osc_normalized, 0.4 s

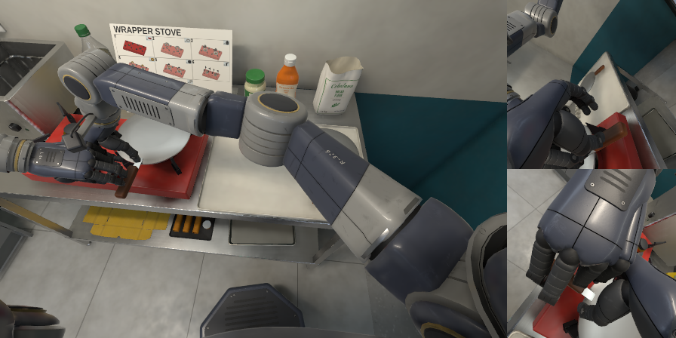R 464 264 198, -1 -28 -96, 17 95 -28, 40, tips 15 19 124, 24 74 125, 6 74 125, -10 40 66, -22 39 59. L 403 281 210, 21 -31 -93, 18 94 -28, 37, tips 15 -21 124, 24 -73 126, 6 -73 125, -10 -40 66, -21 -39 59. Base. Head -7 57. Camera 103 -5 666, 53 -7 -84, -12 -99 0

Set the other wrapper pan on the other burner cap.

[0.000, -0.022, -0.006, 0.000, 0.000, 0.000, 0.19, -0.001, 0.012, 0.000, 0.000, 0.000, 0.000, 0.001, -0.006, 0.000, 0.000, 0.000, 0.000, 0.000, 0.000, 0.000, -0.006, -0.025, 0.002, 0.000, 0.000, 0.000, 0.28, 0.001, -0.012, 0.000, 0.000, 0.013, 0.000, -0.001, 0.008, 0.000, 0.000, 0.000, 0.000, 0.000, 0.000, 0.000, 0.000, 0.000, 0.000, 0.000, 0.000]
